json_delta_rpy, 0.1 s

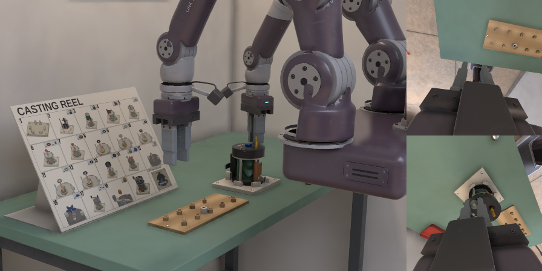R 464 -291 977, -1 0 -100, -88 47 1, 17. L 369 190 1033, 0 0 -100, -1 -100 0, 32. Base. Camera -401 1183 1348, 57 -80 -21, -81 -58 1

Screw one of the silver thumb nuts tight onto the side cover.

{"right": {"position": {"x": 0.6, "y": -0.7, "z": -0.1}, "rotation": {"roll": -0.1, "pitch": -0.3, "yaw": -11.7}, "grip": 0.12}}
